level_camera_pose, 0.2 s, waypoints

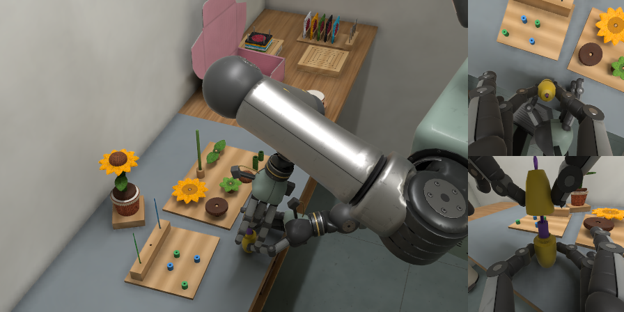R 24 1024 907, -98 17 -12, -12 0 99, 29, tips 0 -25 144, 23 78 145, 0 22 146, -23 78 145. L 21 941 903, -39 92 0, 7 3 100, 24, tips 0 23 145, 23 -85 143, 0 -19 146, -23 -80 144. Base. Camera 1061, -1 64 77, 100 2 0
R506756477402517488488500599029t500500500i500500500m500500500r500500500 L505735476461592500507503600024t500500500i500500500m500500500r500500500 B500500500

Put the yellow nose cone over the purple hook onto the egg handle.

R506756477402517488488500599014t500511497m500481493 L505741476461592501507502600010t500488496m500518493r500502501
